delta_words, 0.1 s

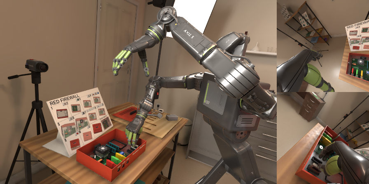R 32 509 835, -5 99 -9, -49 -11 -86, 14, tips 14 32 124, 24 61 126, 6 61 125, -10 40 66, -21 39 59. L -14 90 617, 0 100 0, 97 0 23, 96, tips 15 12 123, 21 -106 124, 4 -106 125, -13 -107 122, -28 -104 102. Base. Camera 568, 3 25 97, 99 -11 0

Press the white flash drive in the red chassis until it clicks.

R right 1 down 5 away 2 tipaway 0 open 1t500500500i499500500m500500500r500500500l500500500 L right 0 B500500500
